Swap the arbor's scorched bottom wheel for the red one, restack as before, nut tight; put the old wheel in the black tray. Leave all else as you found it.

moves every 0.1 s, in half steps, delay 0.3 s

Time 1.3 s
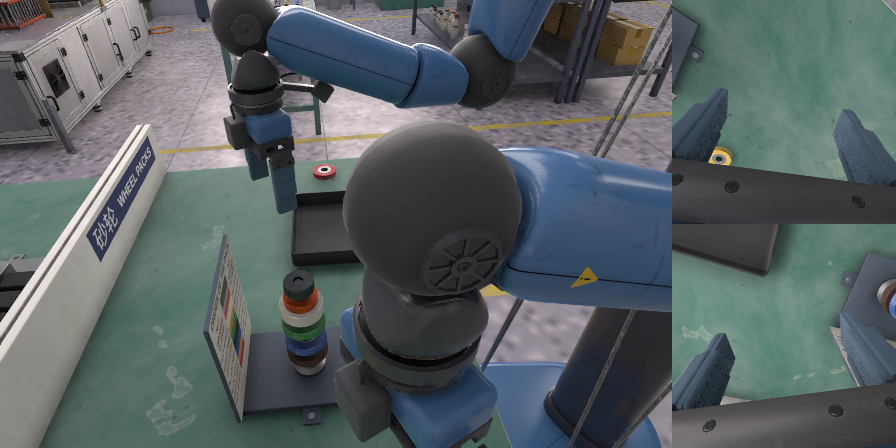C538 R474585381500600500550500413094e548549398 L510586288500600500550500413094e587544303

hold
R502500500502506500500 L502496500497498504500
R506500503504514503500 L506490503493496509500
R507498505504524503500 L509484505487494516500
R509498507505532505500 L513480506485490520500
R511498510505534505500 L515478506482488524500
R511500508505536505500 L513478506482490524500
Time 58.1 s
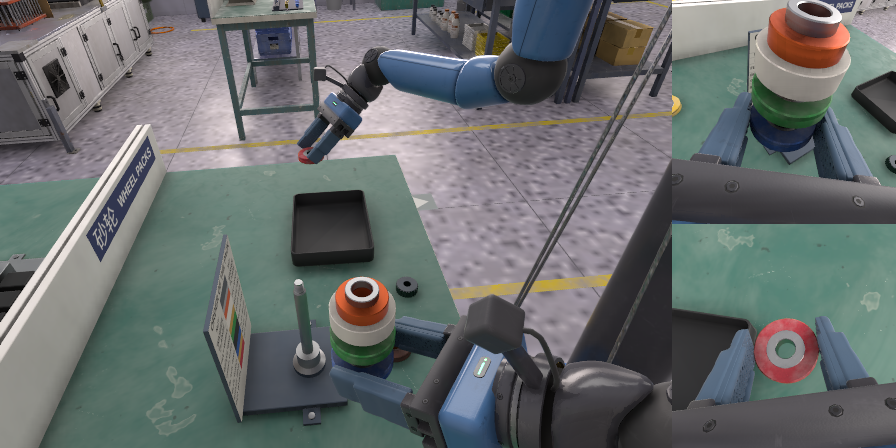C538 R478607446433568470459500591054e571553406 L502581308423534554557500582054e621553307

R483474396500482502500
R487472397500482500500
R492472396500482500500
R496472394498482502500
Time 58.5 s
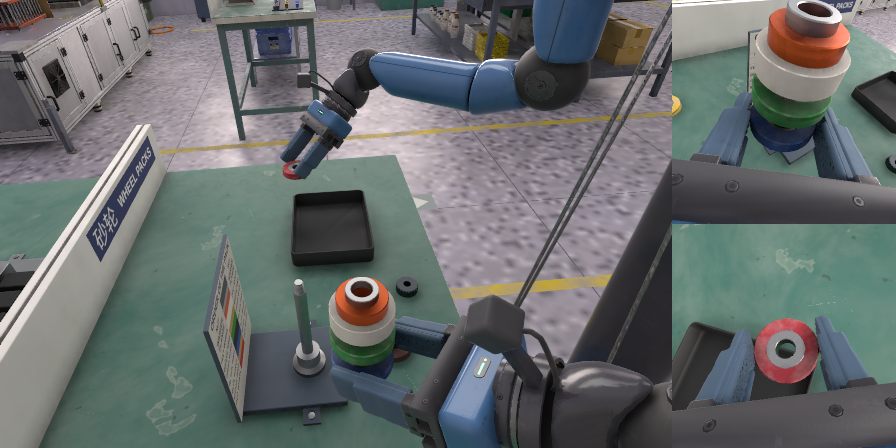C538 R474602423437567462448500585054e577553401 L502581308423534554557500582054e621553307

R500468395498480502500
R508466396498480500500
R513464399500480500500
R519462400500480502500
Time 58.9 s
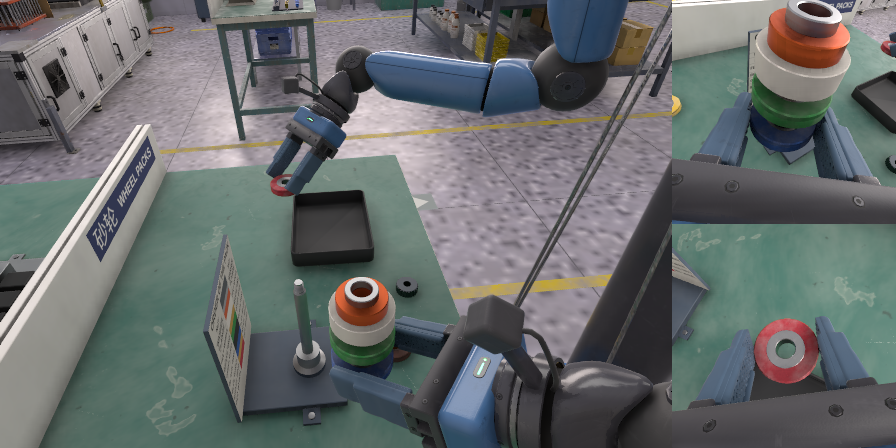C538 R473595400442567453437500578054e582553401 L502581308423534554557500582054e621553308

R527462401498480502500
R533462402498478500500
R535462404500478500500
R535466402498478500500
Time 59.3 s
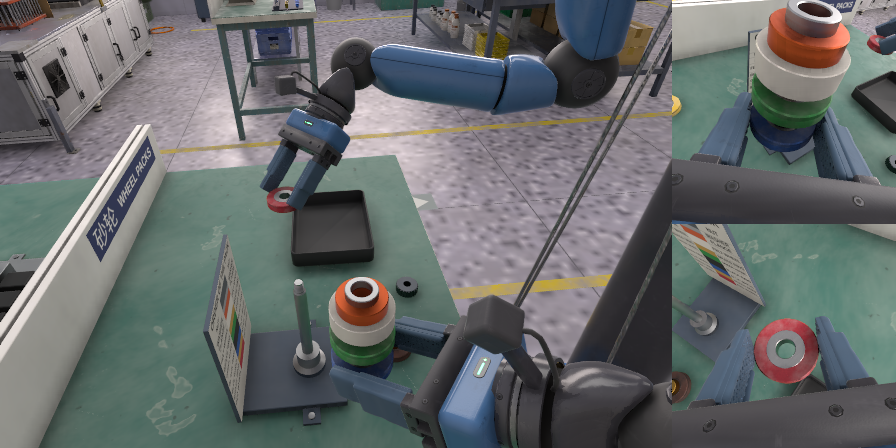C538 R477588378450567445426500567054e586552403 L502581308423534554557500582054e621553307

R528478397498476500500
R516488395498476500500
R507498400500478500500
R502504409500482500500
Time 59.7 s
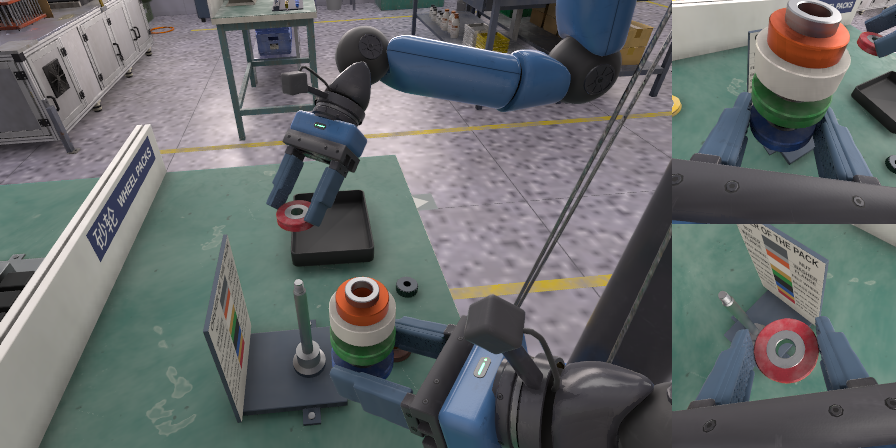C538 R484581356460567438416500554054e586552406 L502581308423534554557500582054e621553307

R498508435500488500500
R497510463
R500506486
hold
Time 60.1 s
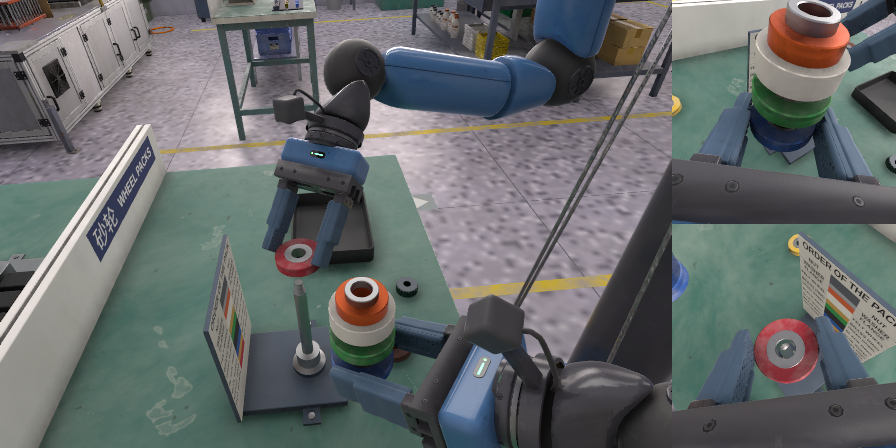C538 R485582337468567433410500543054e577553405 L502581308423534554557500582054e621553308

hold
hold
hold
hold
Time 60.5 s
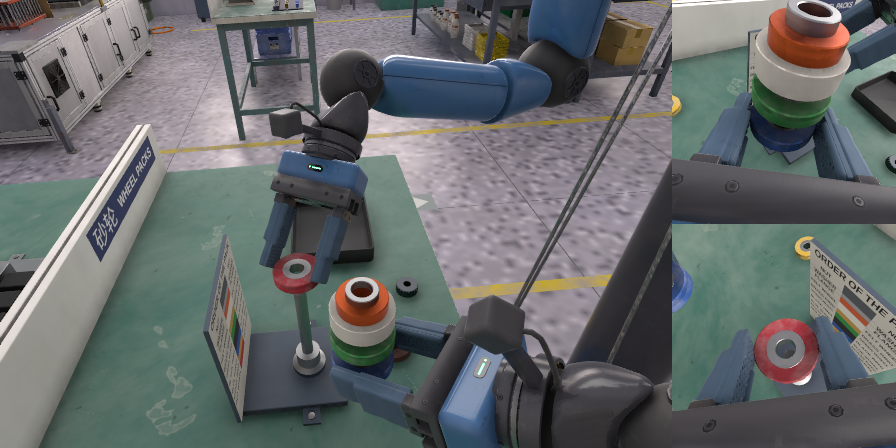C538 R485582335469567433409500542054e577553405 L502581308423534554557500582054e621553307

R500500500
R500500500
hold
R500498500
hold
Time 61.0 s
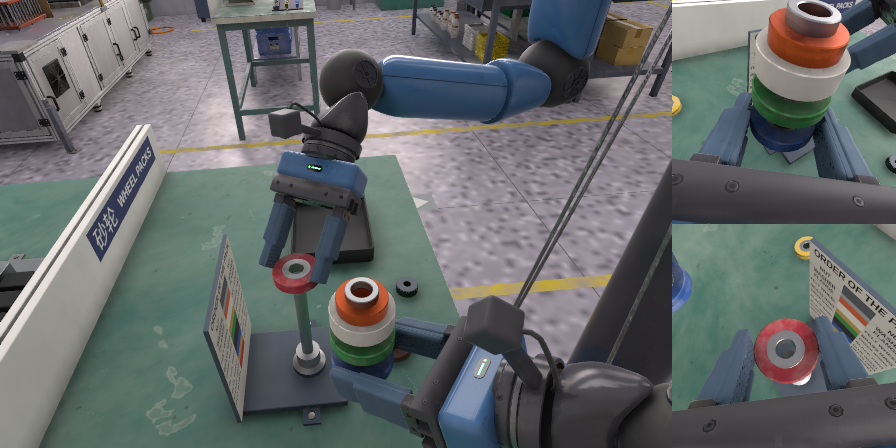C538 R485583335469567433409500542054e577553405 L502581308423534554557500582054e621553307

hold
R502508500
R502520500
R502528502
R502534502
R502548500
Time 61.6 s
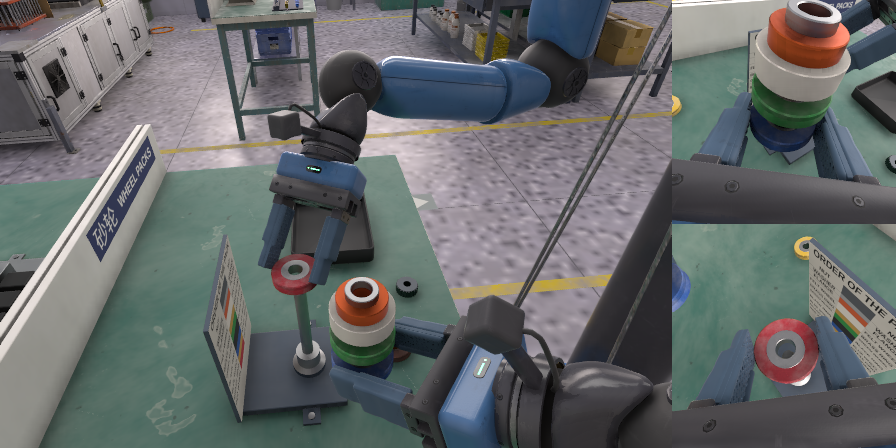C538 R485584335469567433409500542054e577553405 L502581308423534554557500582054e621553307

R500560500
R500574500
R500582500
R500580500
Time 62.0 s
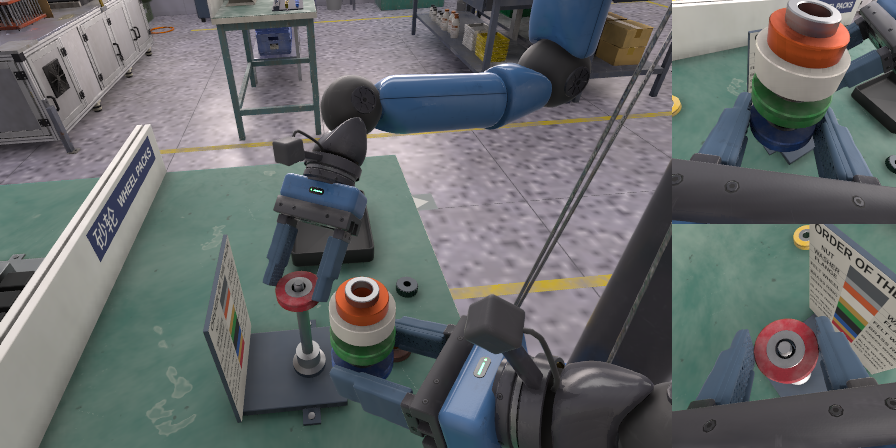C538 R485594335469567433409500542054e577553405 L502581308423534554557500582054e621553308

R500572502
R502554502500500500500
R502532500
R500514500
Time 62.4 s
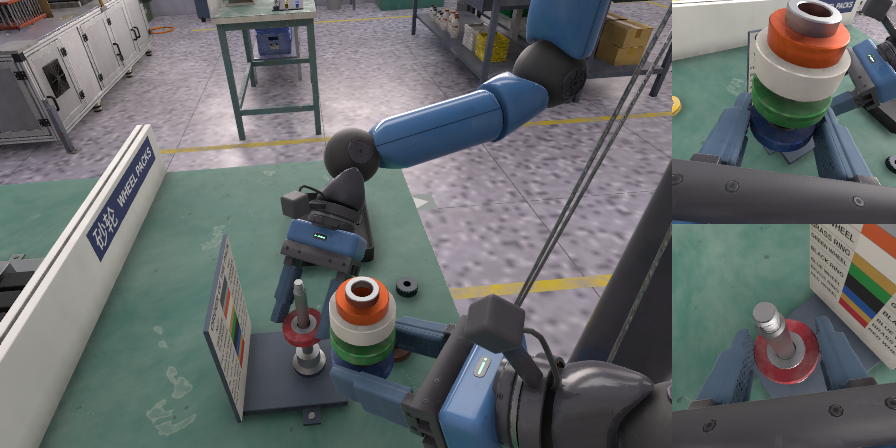C538 R485611335469567433409500542054e575553404 L502581308423534554557500582054e621553308

R502506500500500500522
R502502500
hold
hold
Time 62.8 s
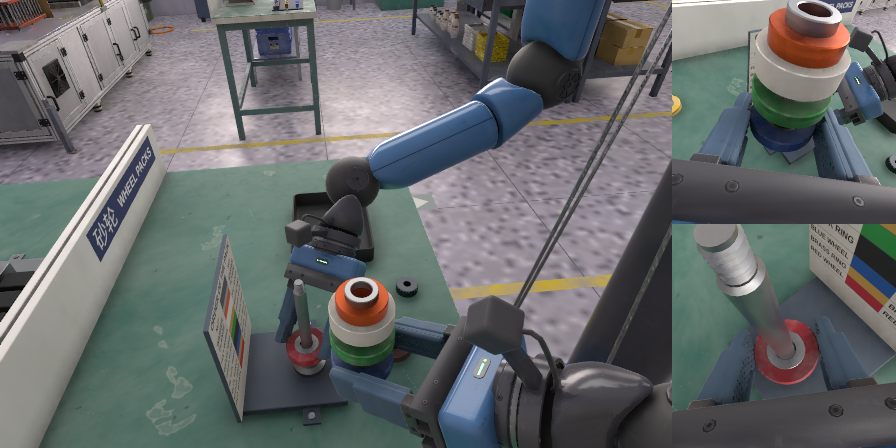C538 R485618335469567433409500542054e573553404 L502581308423534554557500582054e621553307

R500500500
hold
hold
hold
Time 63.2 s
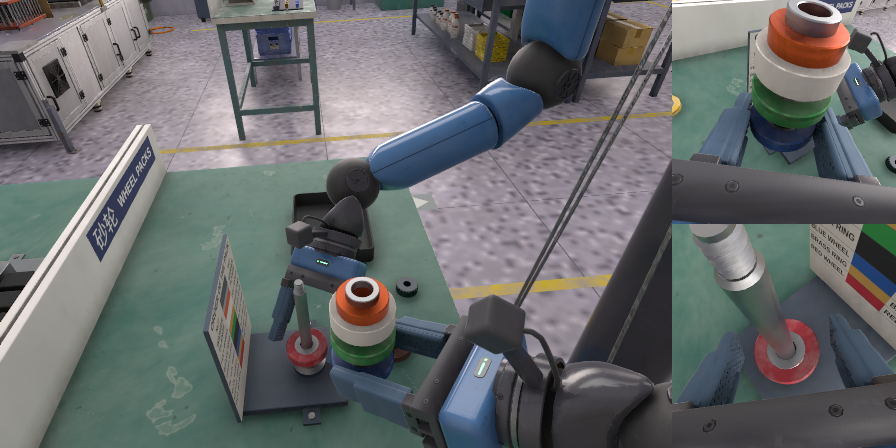C538 R485618335469567433409500542076e573553404 L502581308423534554557500582054e621553307

hold
R506498511
R513494524
R522488542
R528484557500500500497
R539488552
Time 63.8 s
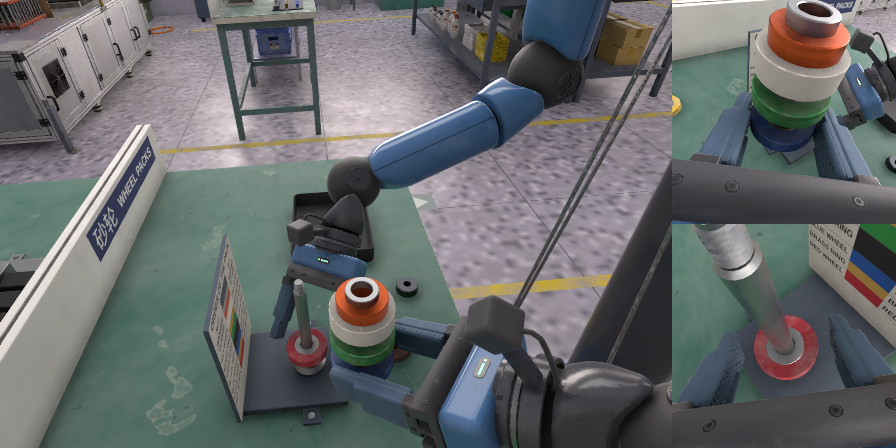C538 R486618337469567433409500542076e575553404 L502581308423534554557500582054e621553307

R547492535
R563500510500500500489
R577508485500500500484
R580512478
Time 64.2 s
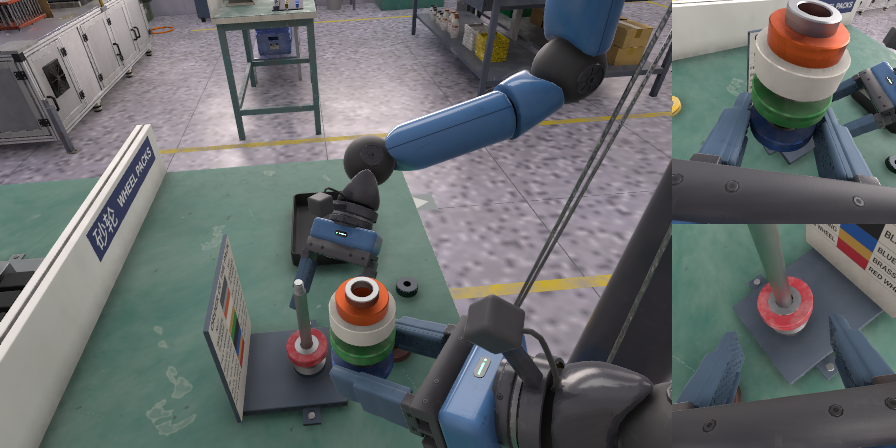C538 R494615348469567433409500542073e586552407 L502581308423534554557500582054e621553307

R574510479
R555506484
R534504491
R515502496
